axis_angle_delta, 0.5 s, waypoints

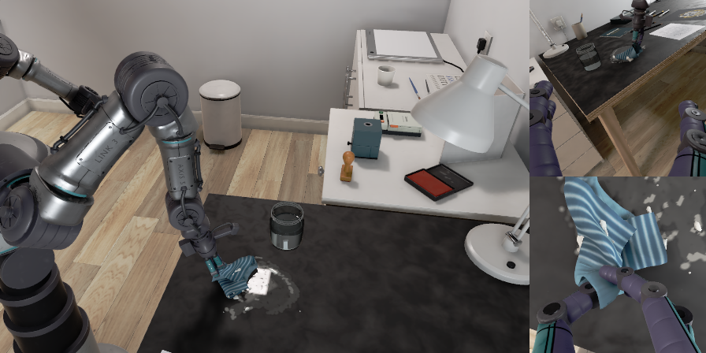R 258 -276 797, 25 -14 -96, -51 -86 0, 0, tips 0 -9 94, 8 -7 94, -8 9 94. L 331 130 913, -4 -98 -17, -93 9 -35, 83, tips 0 50 96, 8 -49 97, -8 -49 97. Camera -118 -731 1425, 61 54 -58, 67 -75 0

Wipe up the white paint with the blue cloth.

right position: -1.3 -4.9 -0.1; rotation: -0.54 -0.84 0.02 3.3; thumb: 0.0 1.0 -0.5; index: 0.0 -0.8 -0.5; middle: 0.0 0.0 0.0
left position: 0.0 0.0 0.0
